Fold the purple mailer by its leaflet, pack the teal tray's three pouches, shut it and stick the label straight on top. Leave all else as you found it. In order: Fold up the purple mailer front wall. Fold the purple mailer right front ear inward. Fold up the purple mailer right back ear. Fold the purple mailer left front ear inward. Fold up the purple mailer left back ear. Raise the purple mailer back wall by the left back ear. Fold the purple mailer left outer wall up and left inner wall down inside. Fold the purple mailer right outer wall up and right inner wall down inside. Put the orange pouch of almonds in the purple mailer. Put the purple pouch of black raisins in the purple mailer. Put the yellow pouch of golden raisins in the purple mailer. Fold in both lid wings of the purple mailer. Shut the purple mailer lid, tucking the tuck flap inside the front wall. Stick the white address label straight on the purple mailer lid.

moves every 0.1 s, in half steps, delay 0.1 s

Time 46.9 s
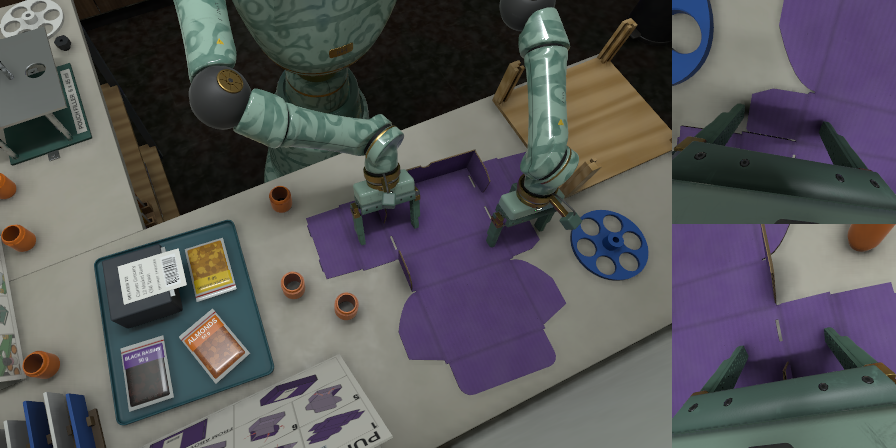C566 R528720340516586451405500469107e456638363 L592722341503597477406496468104e585645422

L485506496
L488502496
L490496497502502504500
L488486496
L485478496502502504500e505480497
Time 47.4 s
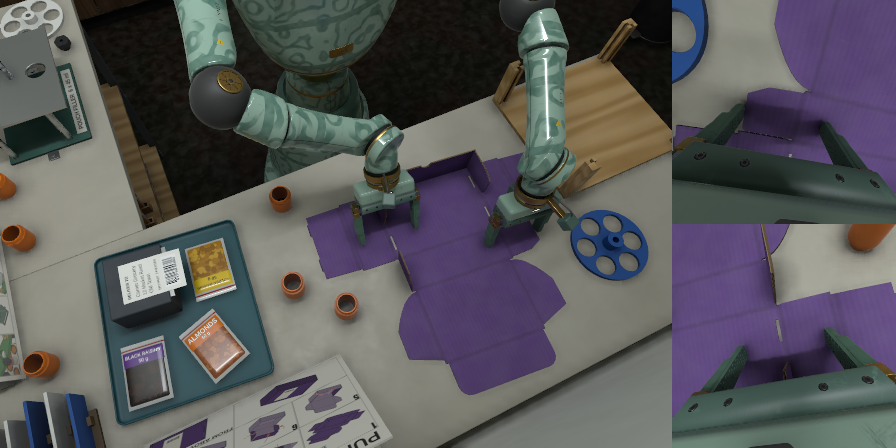C566 R528720340516586452405500469107e456637363 L591722341503598478405495468105e584645422

L484472495501502511500e507480501
L481468495498502522500e515486504
L474458494498502532500e515488507
L466450491498502537500e507490503
L460452489496502540500
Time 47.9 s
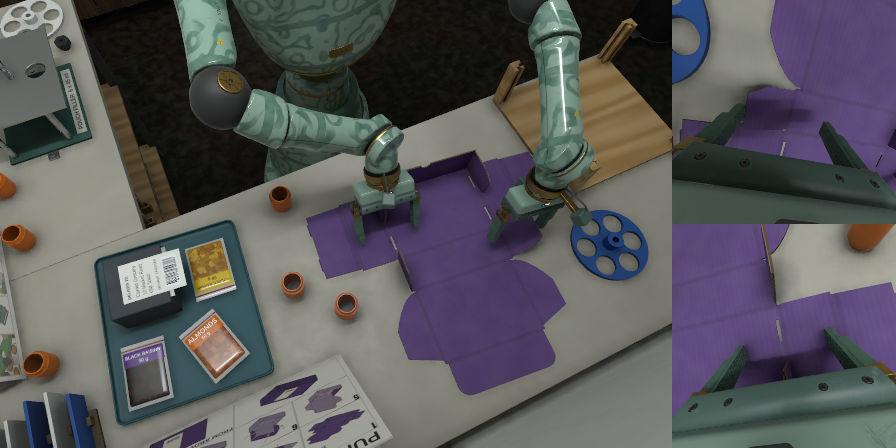C566 R528720340516586451405500469107e456637363 L589713341492597478407484468105e587641422

L456460488491502539489
L450480485489502532500
L441506483493502525475
L440534482494502521500
L454536483490500515482
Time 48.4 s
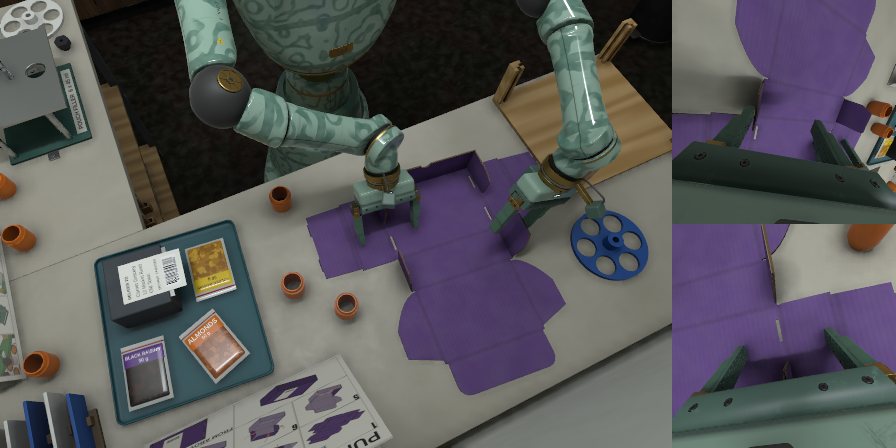C566 R528720340516586451405500469107e456638363 L579705337466590472414458471072e588642422

L465544489491498508500
L476550491492496501490
L485550493494496498500
L495538496497498497500
L510504500505500491500
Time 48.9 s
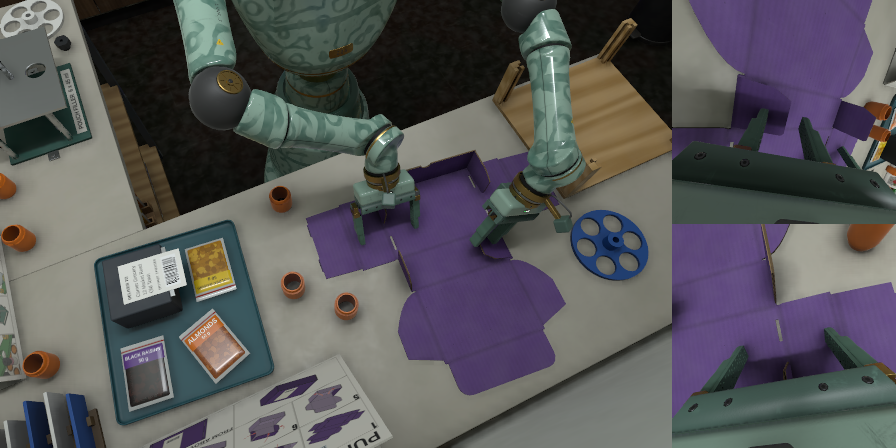C566 R528720340516586451405500469107e456638363 L572716335463586465416453472044e585649423

L522470502509502482500
L542470503515502466500
L557484505515502453470
L565488493506498445500e486462486
L561486482496498448500
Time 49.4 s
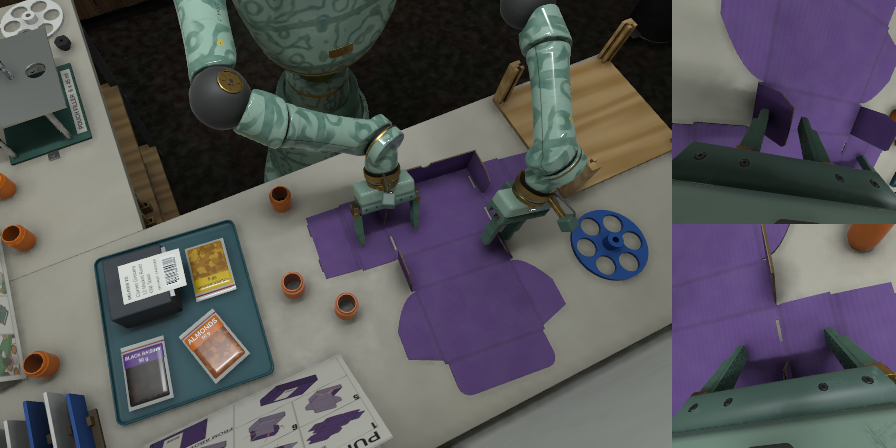C566 R528720340516586451405500469107e456638363 L580712336483595474408475469026e584643421

L539494483495498465500
L515498491
hold
L501500498
hold
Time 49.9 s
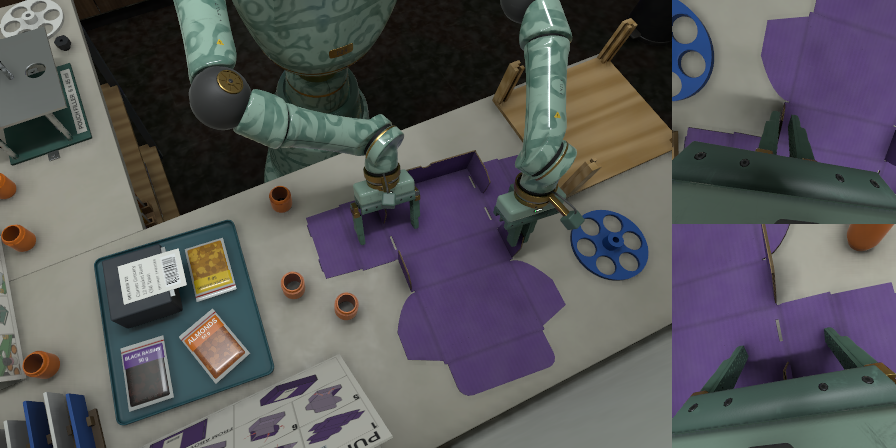C566 R527720340515586451405500469107e456638363 L588710334508596472405499468014e582638419

hold
L500502497500502500500
L499502494500502500496
hold
L500502497500500500497
hold
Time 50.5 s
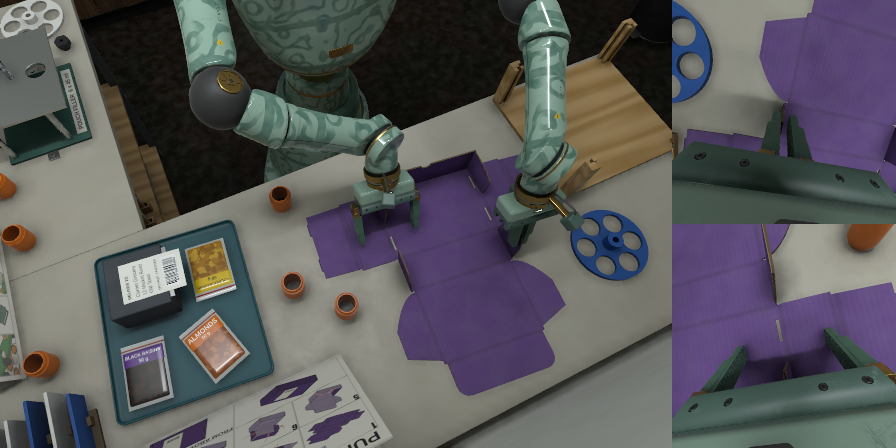C566 R527720340515586451405500469107e456638363 L588710333508596472405499469010e581639419

L501500498500500500497
hold
L500500500502500501500
L495492509509500502500
L492484519515500504500
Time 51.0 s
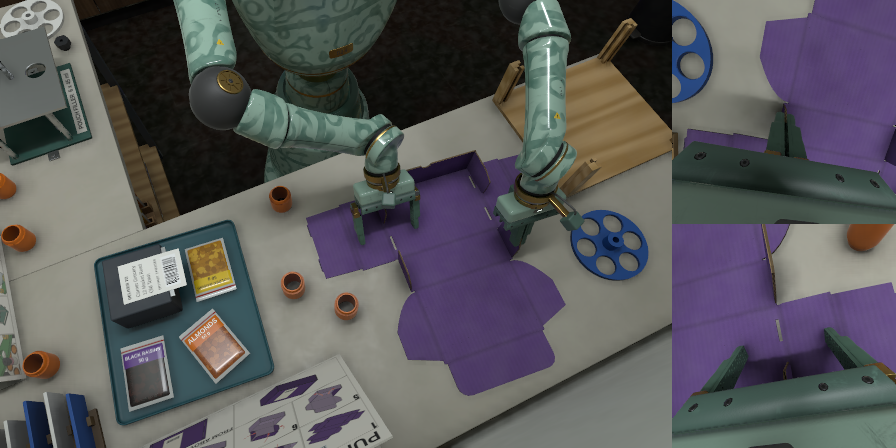C566 R527720340516586451405500469107e456638363 L588710334508596472405499469002e582638419

L486478533513500503505
L483476543506500502500
L483482543490502497505
L483490540474504491500e579444551
L482498545465502489500e569448551
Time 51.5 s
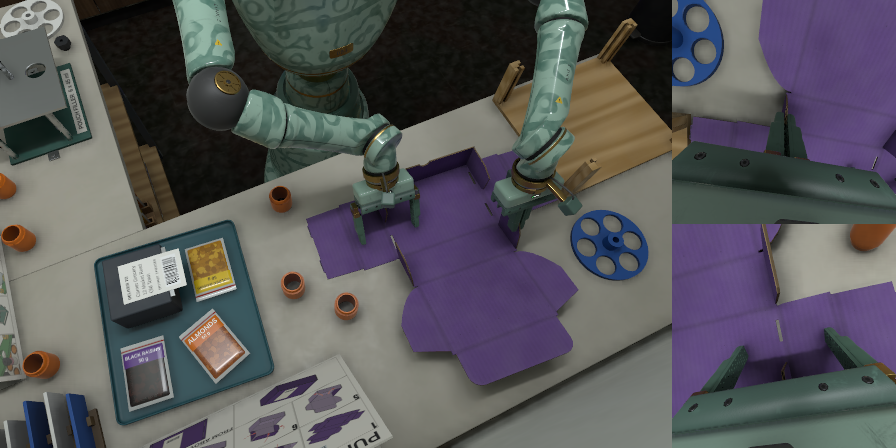C566 R528719341518586452405501467107e455638362 L586705341511596473405501468002e592631424

L481502549459502490500
L478508549465504492500
L475514547475506495500
L477516535486506499500
L482514519497506500505
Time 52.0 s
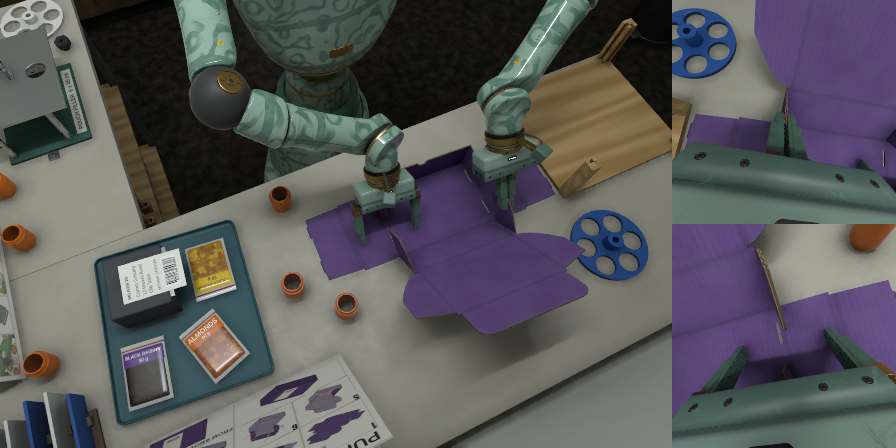C566 R528720341516586451405500468107e456638362 L583705352521580443406501467003e606625435

hold
hold
L489512504
hold
hold
L490520512505502504504
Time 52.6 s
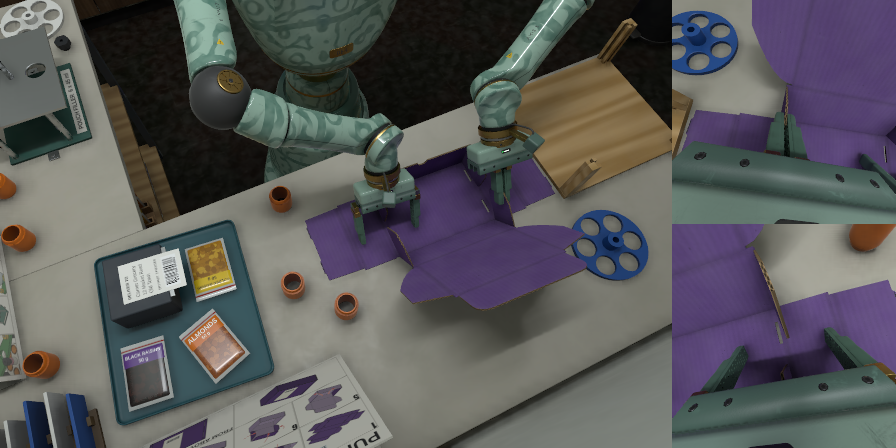C566 R528720341516586451405500468107e456638363 L582706354522578441406501467003e607626436

L491530521506502502500
L487534528509502502500
L487536528513504503500e498504499
L487538528513504503500e498502499
L487538526513504503500
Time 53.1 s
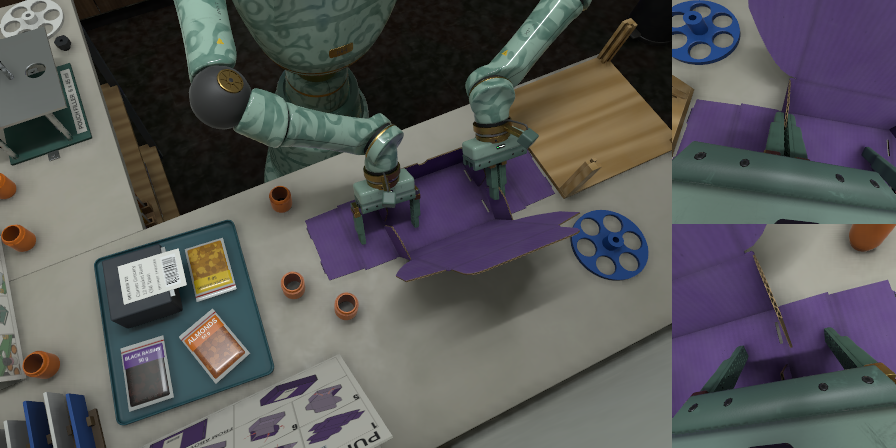C566 R528720341516586451405500468107e456638363 L581708358522578442406501466003e608627438

L488540524513502503500
L489538520513502503500
L491530514
hold
hold
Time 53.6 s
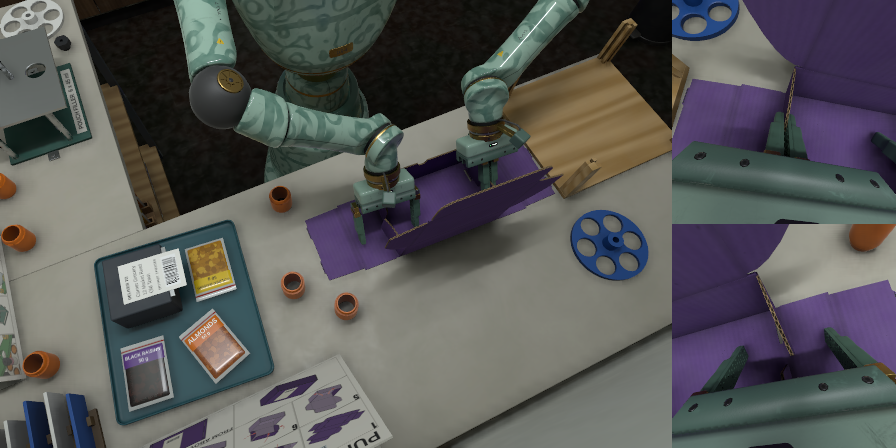C566 R528720341516586451405500468107e456638363 L579713364520582446406500466003e608629438

hold
hold
R497518497501502498460 L497506497506504499490
R497514497501502498460 L497502497
R496514499501502498460 L496500499
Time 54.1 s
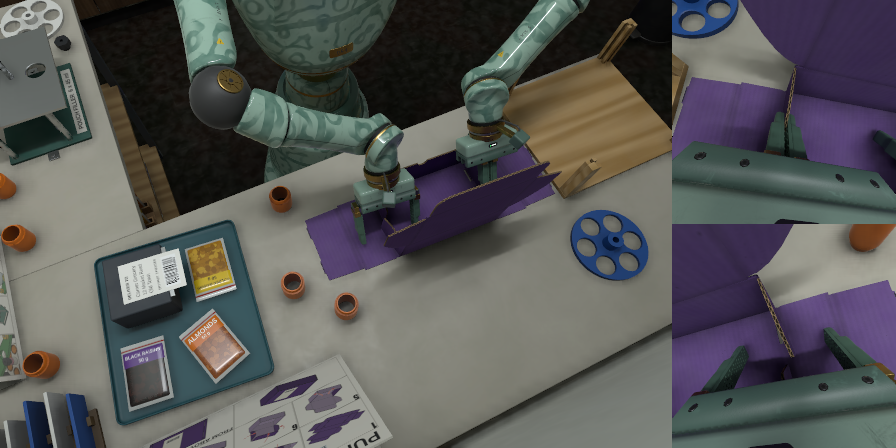C566 R528720340516586451405500468090e456638363 L579714364519583447406500466002e608628438

R500514500501502498460
R500514500501500498460 L497502500
R500514500500500500460
R500514500500500500460
R499514502501500498460
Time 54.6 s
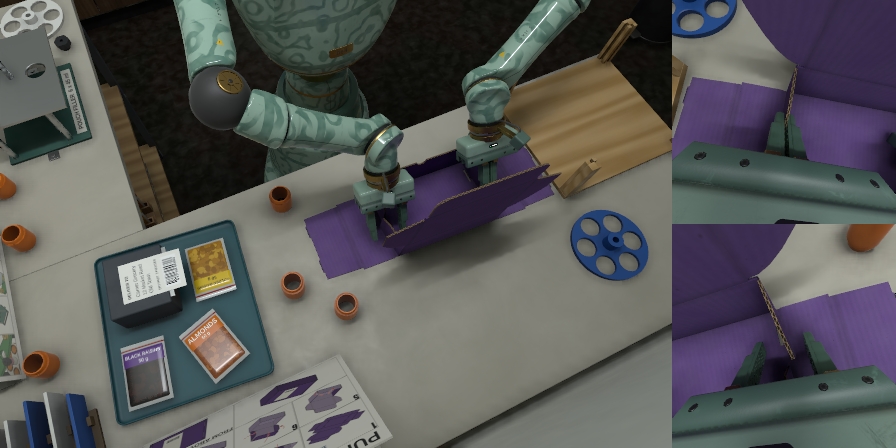C566 R528720340516586451405500469038e456637363 L579714364519583448406500467002e608628438

R497514500501500498481
hold
R499514502500500500500
R499514502500500500490
hold
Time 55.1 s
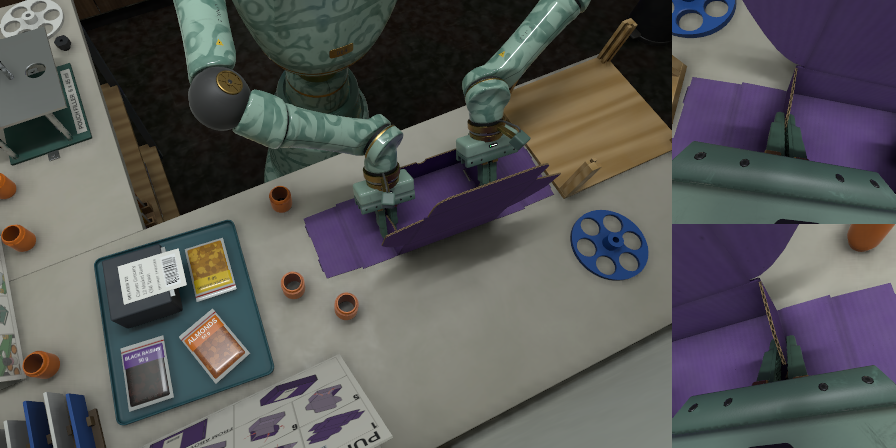C566 R528719340516586451405500469002e456638363 L578714364519583448406500467002e608628438

R496514502 L498502499
R491510498 L494502498
R485506496 L487502494
R475504493 L476502491
R470504489 L472502490
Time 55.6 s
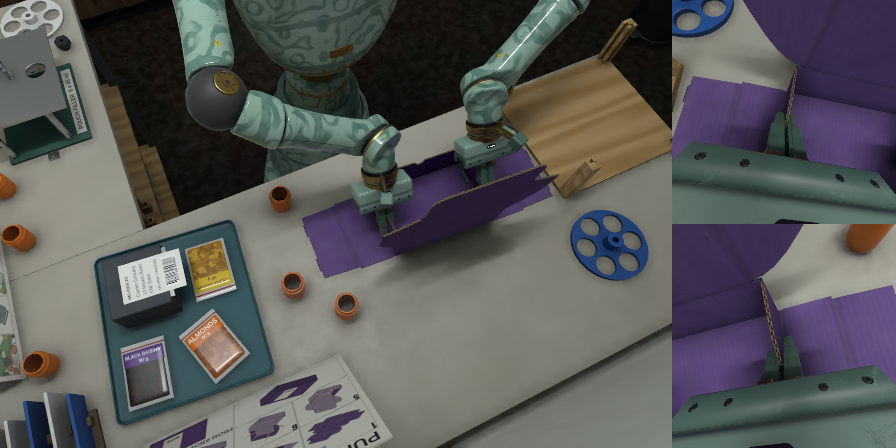C566 R526719340517586451405500468002e455637362 L577714363519583448406500467002e608628437

R473504489 L476502491
R481506492 L482502493501500498512
R491514495 L491502498
R498520499 L500496503506502499528
R500522500 L507472503526502506500e502476501
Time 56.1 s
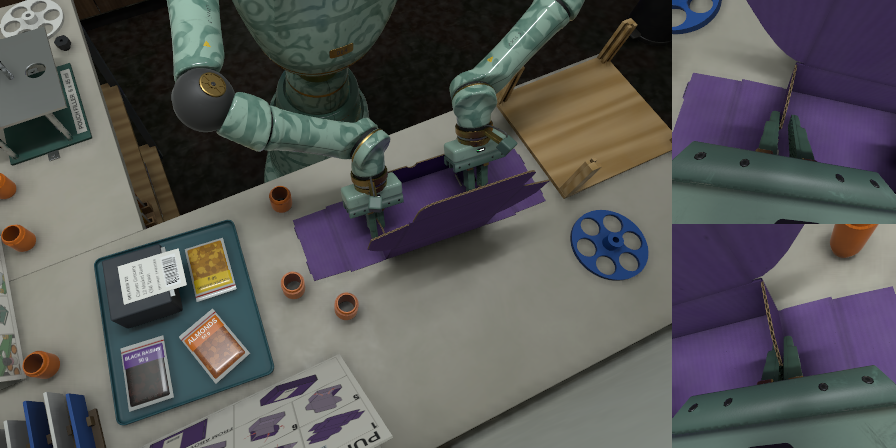C566 R522719338517586451405500468002e450637361 L572714362519583448406501467028e605629434

L507448503551502513500e498472499
L511438512562502519519e497480497
L531448528556500523500
L558464542544496522536
L582480551530490520500
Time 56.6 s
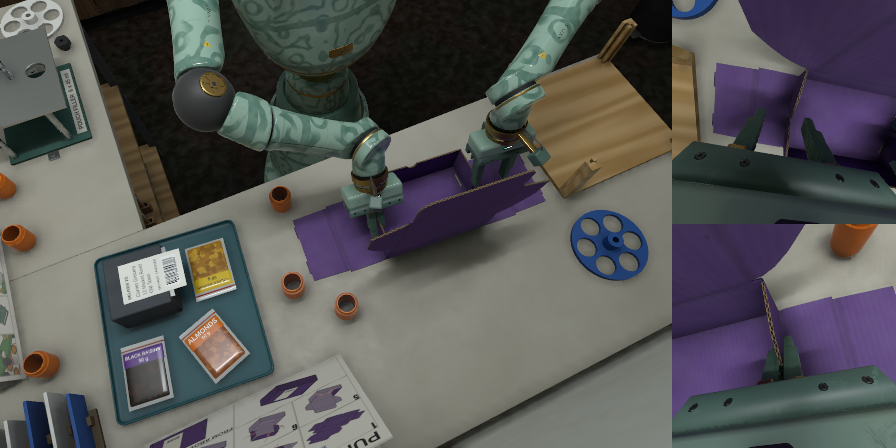C566 R522719338516586451405500468002e451637362 L578701366505599486405500469066e605624434

L588510543521488515528
L580548521511494509500
L560580502503498505500
L531596497
L508588496
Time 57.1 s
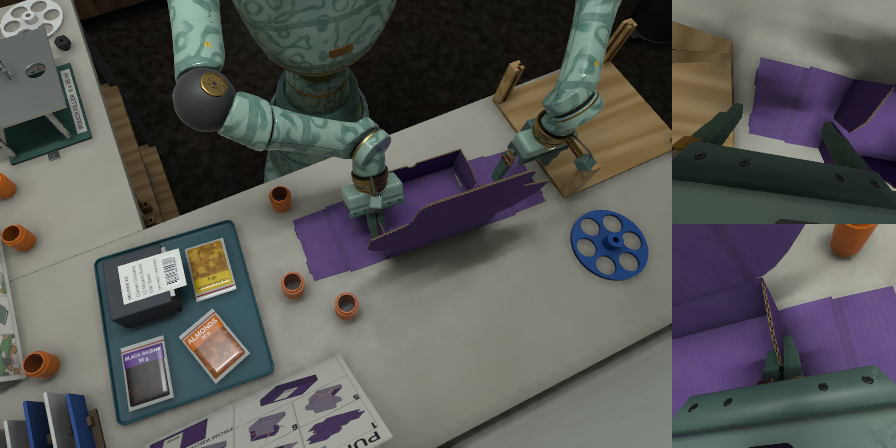C566 R522719338516585451405500468002e451637362 L596711373495600498407494463109e611630441

L501562498
L500534497
L500518497
L500512497
hold
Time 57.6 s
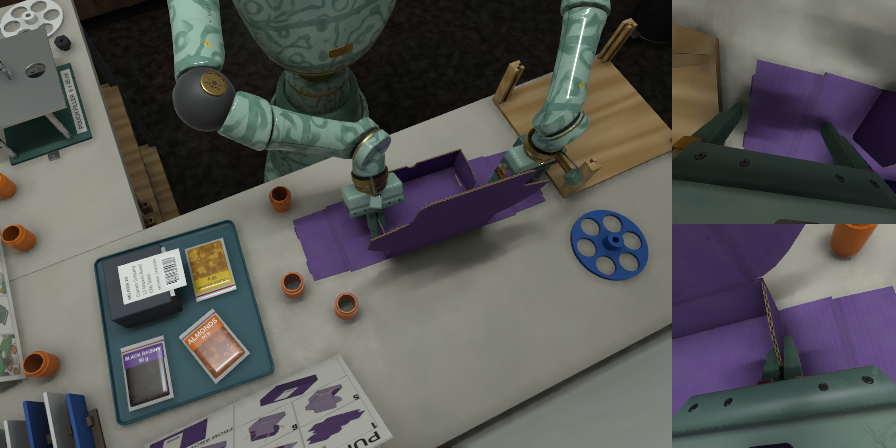C566 R522719338516585451405500468002e451637362 L596722373496600498407495463109e609638440

hold
hold
L490506490499504502500
L483504483499508502500
L483502483
L489500488
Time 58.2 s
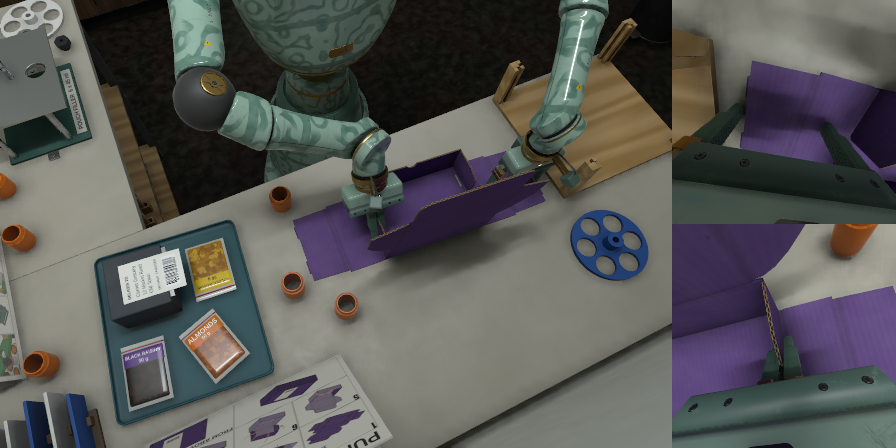C566 R522719338516585451405500468002e451637361 L595722372496600499406496465109e608638438

L491490492
L491478492499500504500
L488468493498500506500e506478502
L485466490497502510500
L482464491493502518500
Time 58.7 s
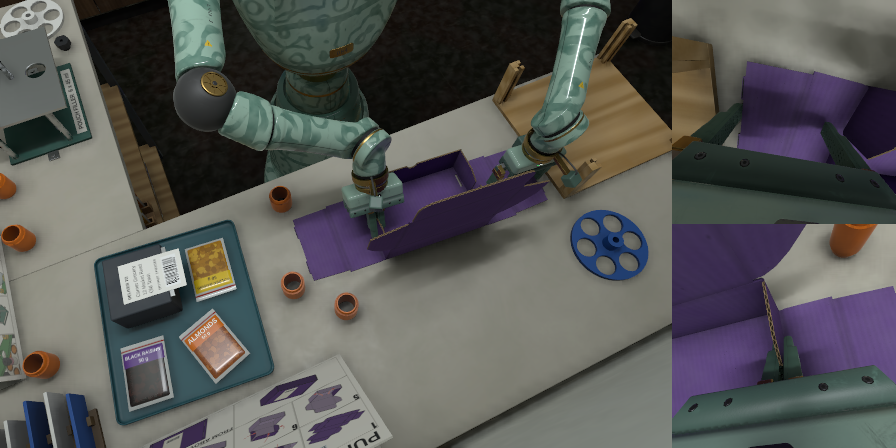C566 R522720338516585451405500469002e451637362 L595718371495600499406495466110e608636438

L478462490491500524500
L473460489490500531500
L467460486488500537500
L459468484488500534500
L453482482491500526500
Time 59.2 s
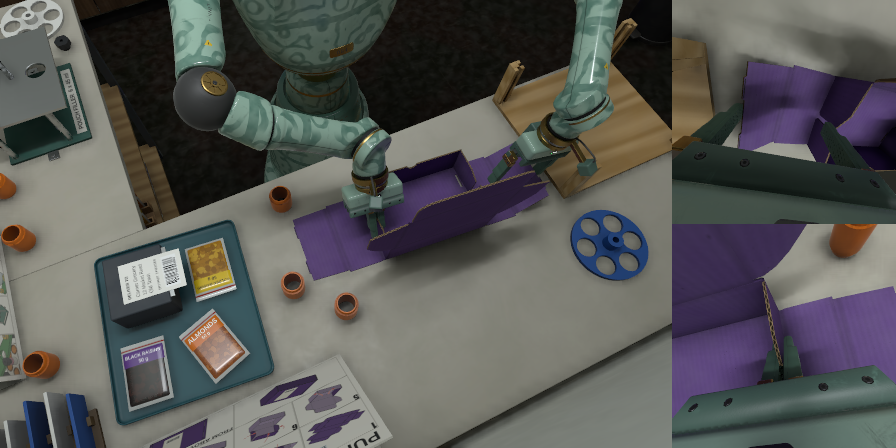C566 R522720338516585451405500469002e451637362 L592708370477597492409475467110e612634443

L448504481495502519500
L448526481
L450552483
R501504493500500500500 L501504493500500500500
L528478497500498497500
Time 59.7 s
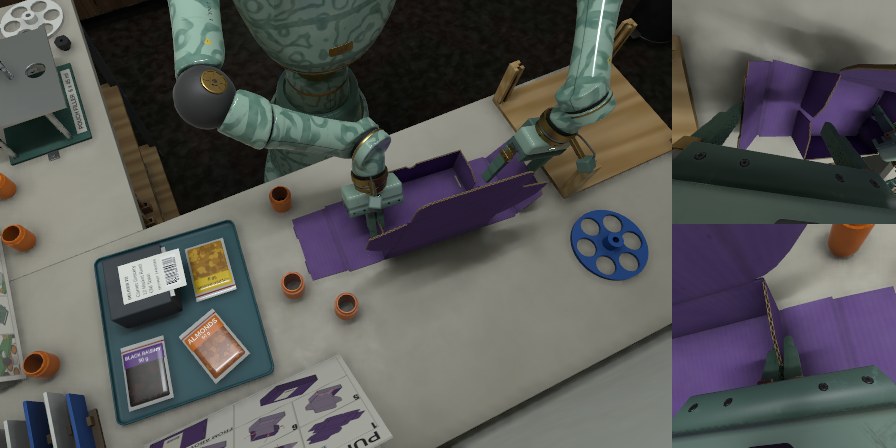C566 R521720338516585451405500469002e450637362 L583709367469595490411468468109e611635442

hold
hold
R500504503
hold
R500510503 L495492496
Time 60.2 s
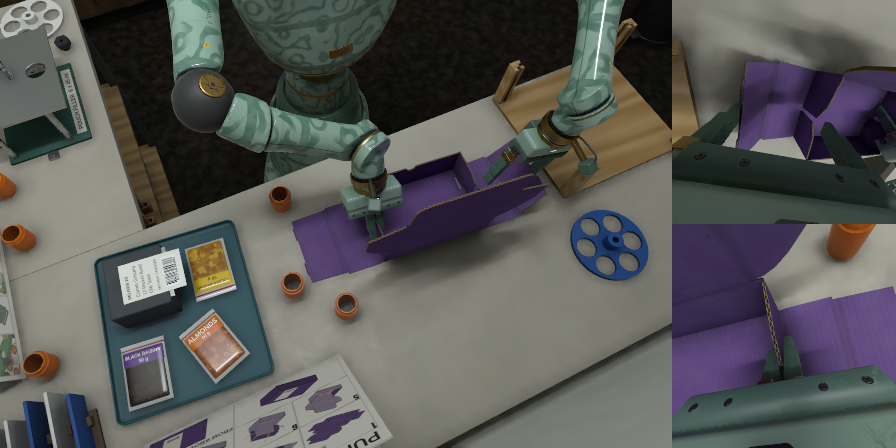C566 R521720337516585450405499469002e450637361 L587704367471595490411469467109e612634443

R500520503 L488482493499502504500
R500524503 L479474488498502506500
L473470486498502506500
L467464484499500504500
L458458482499500504500
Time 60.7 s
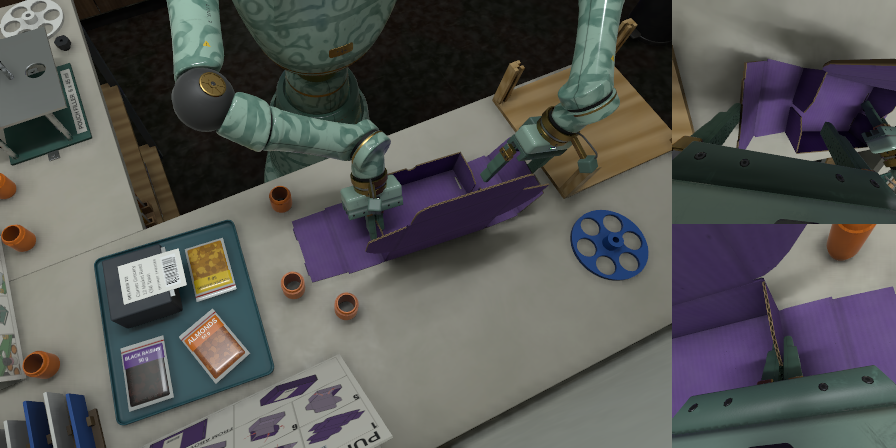C566 R521720337515585450405499469002e450637362 L583698365468594488411466469109e611631441

L447456480499500504500
L438460478498500506500
L433468474
L430478472e468482466
L426492471e462486461
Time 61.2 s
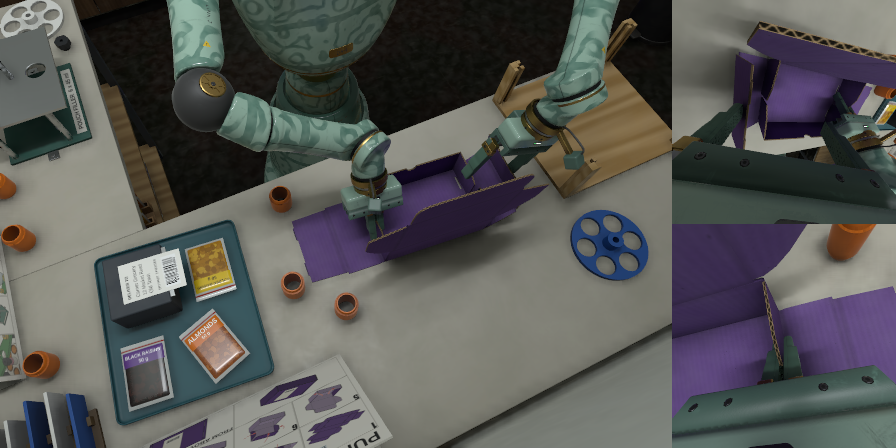C566 R521720337515585450405499469002e450638362 L570688361465593487413463469109e608628437

L424502470501500498496
L431516475501500496500
L441526478501500493481
L491510492504500488500
L558474514507500482473
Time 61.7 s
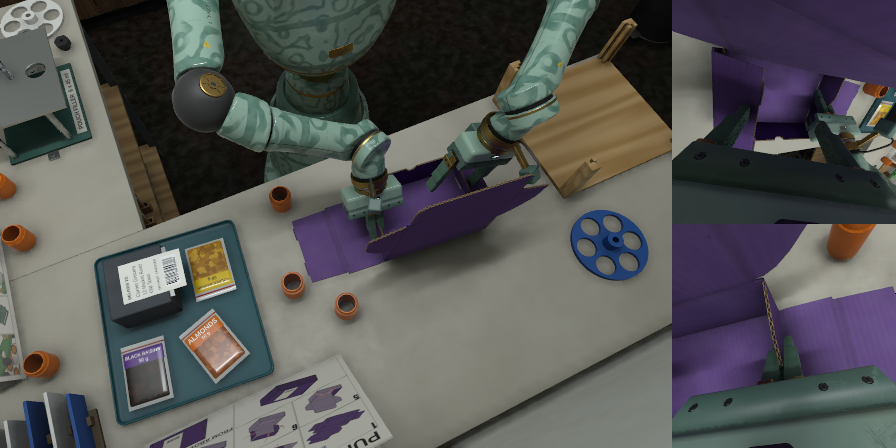C566 R521720337515585450405499469002e450638362 L551689354468594488411466469089e596626427

L609460531506500479500
L625474539506500479474
L625490539508500481500e543476542
L623494538508500481500
L594496530507500485500
